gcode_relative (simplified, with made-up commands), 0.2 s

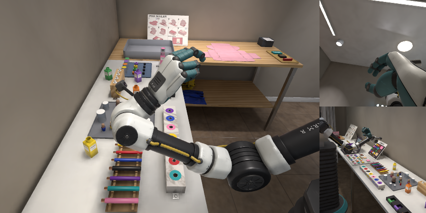R 375 -353 432, -86 -50 1, -9 17 98, 22, tips 15 28 125, 24 66 126, 6 65 125, -9 40 66, -21 39 60. Base. Camera 479 109 620, -3 -82 -57, -100 1 3

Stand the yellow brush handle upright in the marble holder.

G91 G1 X13.7 Y-12.5 Z-17.0 A6.0 B-1.7 C5.0 S21.6
